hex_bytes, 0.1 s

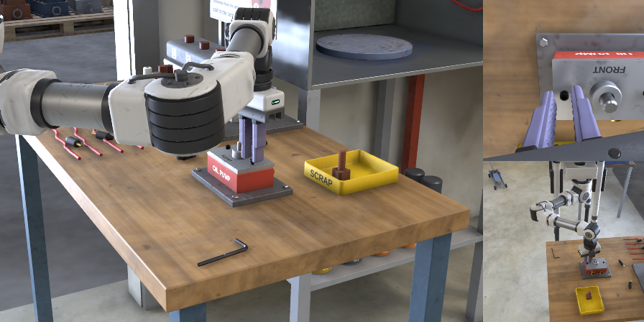R 24 448 1212, 1 100 0, -67 1 74, 18. Base. Camera 528, 0 36 93, 100 -1 0

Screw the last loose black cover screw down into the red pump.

7FA80182380E8006BFD6B800800800
